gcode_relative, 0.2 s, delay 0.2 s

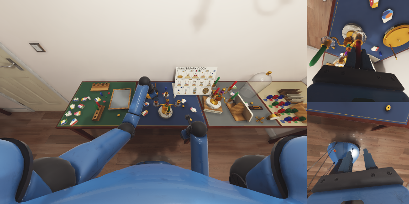R 320 -216 992, 18 0 -98, 28 -96 5, 35. L 616 -28 1016, 13 -35 -93, 93 38 -1, 18. Base. Head -1 54. Camera 103 -1 1681, 58 -1 -81, -1 -100 0

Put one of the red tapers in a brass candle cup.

T2 G91 G1 X0.2 Y0.1 Z-2.5 A0.0 B0.0 C0.0 S12.3
